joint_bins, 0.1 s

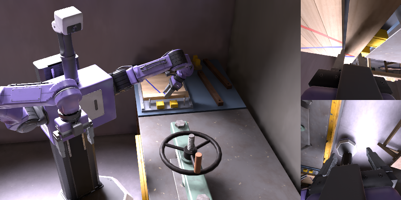R joints 152 32 55 83 3 -127 84, 470 -186 460, 0 0 -100, 0 -100 0, 94. L joints 126 54 -79 89 50 -80 -30, -27 616 75, -30 -49 -82, 86 -51 0, 37. Torso joints 645. Base. Camera 1263 -466 1197, -66 49 -57, 61 80 -1

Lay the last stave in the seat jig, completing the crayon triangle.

128 128 128 128 128 128 128 255 128 128 129 128 128 128 128 72 128 128 128 128
